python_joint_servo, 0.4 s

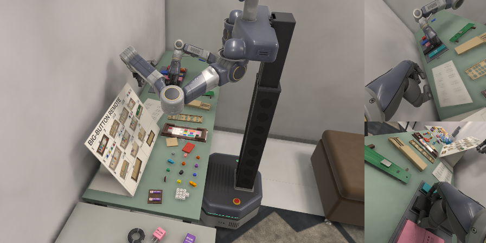R joints 64 34 -61 91 69 -101 -81, 422 -234 30, 3 3 -100, -2 100 3, 24, tips 17 20 107, 17 73 108, 6 44 66, -10 42 59, -22 41 54. L joints 41 79 -73 79 104 -80 -51, 531 105 204, 0 0 -100, -6 100 0, 8, tips 17 -31 106, 18 -63 108, 6 -43 74, -10 -41 66, -22 -39 59. Torso joints 576. Base. Camera 136 1215 915, 12 -76 -63, -98 -18 3
right.servo_j([1.112, 0.585, -1.062, 1.596, 1.204, -1.759, -1.406])
right.gripper.move(0.024)
right.move_thumb(0.017, 0.020, 0.107)
right.move_index(0.017, 0.073, 0.108)
right.move_middle(0.006, 0.044, 0.066)
right.move_ring(-0.010, 0.042, 0.059)
right.move_little(-0.022, 0.041, 0.054)
left.servo_j([0.709, 1.385, -1.266, 1.373, 1.824, -1.396, -0.893])
left.gripper.move(0.008)
left.move_thumb(0.017, -0.031, 0.106)
left.move_index(0.018, -0.063, 0.108)
left.move_middle(0.006, -0.043, 0.074)
left.move_ring(-0.010, -0.041, 0.066)
left.move_little(-0.022, -0.039, 0.059)
torso.move(0.576)
base.move(0.000, 0.000, 0.000)

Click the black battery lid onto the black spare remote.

right.servo_j([1.110, 0.582, -1.064, 1.577, 1.200, -1.752, -1.423])
right.gripper.move(0.009)
right.move_thumb(0.017, 0.023, 0.106)
right.move_index(0.017, 0.070, 0.107)
right.move_middle(0.006, 0.044, 0.067)
right.move_little(-0.021, 0.041, 0.054)
left.servo_j([0.709, 1.386, -1.266, 1.375, 1.823, -1.395, -0.892])
left.move_index(0.018, -0.063, 0.107)
left.move_middle(0.006, -0.043, 0.073)
